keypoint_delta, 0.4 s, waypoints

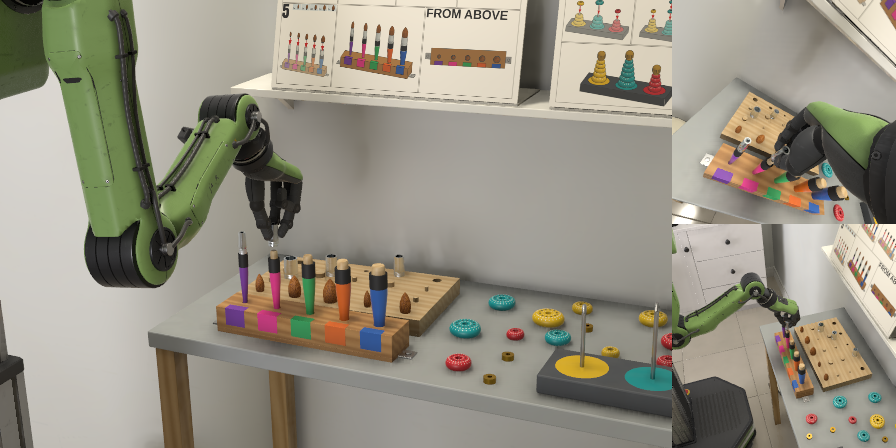R -113 537 1608, 0 100 0, 55 0 83, 5, tips 15 36 124, 24 56 125, 6 56 125, -10 43 55. Base. Camera 707, -1 31 95, 100 3 0

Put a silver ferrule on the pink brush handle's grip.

R498505497507500509501498501t502518493i498491497m500492496r500499500 B500500500
